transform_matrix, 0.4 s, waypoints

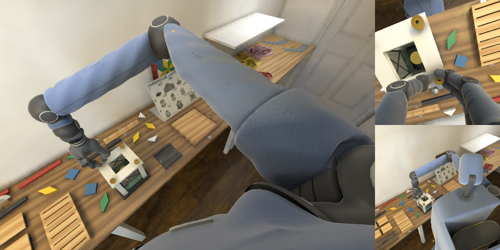R 616 219 208, 0 0 -100, 0 100 0, 6, tips 0 -17 174, 15 1 173, -15 22 179. Base. Camera 128 -33 906, 58 -26 -77, -40 -91 0
matrix: -1.000 -0.001 -0.003 0.616 -0.001 1.000 0.003 0.219 0.003 0.003 -1.000 0.208; gripper: 0.006; thumb: 0.000 -0.017 0.174; index: 0.015 0.001 0.173; middle: -0.015 0.022 0.179
base: 0.000 0.000 0.000

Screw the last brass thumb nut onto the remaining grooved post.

matrix: -1.000 -0.002 -0.001 0.616 -0.002 1.000 0.004 0.220 0.001 0.004 -1.000 0.207; gripper: 0.031; thumb: 0.000 -0.028 0.176; index: 0.015 0.028 0.178; middle: -0.015 0.029 0.178
